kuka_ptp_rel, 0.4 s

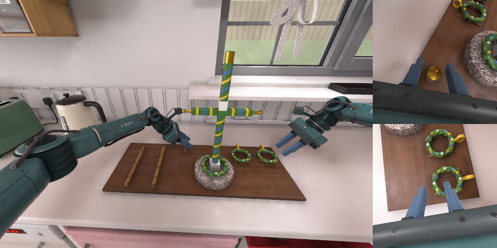R joints 106 54 -123 60 -36 76 84, 547 -367 95, 5 56 -83, 100 -3 4, 34. L joints 81 16 -88 52 -59 53 -56, 634 -9 58, 15 -70 -70, -98 -21 0, 44. Torso joints 372. Base. Head 0 31. Camera 120 0 461, 86 0 -51, 0 -100 0

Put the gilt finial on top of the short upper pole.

R: PTP_REL {A1 -0.98, A2 -0.55, A3 0.30, A4 -1.04, A5 -0.96, A6 0.29, A7 1.31}
R: GRIP(34.3)
L: PTP_REL {A1 -0.08, A2 -0.14, A3 0.03, A4 -0.26, A5 0.03, A6 0.06, A7 -0.14}
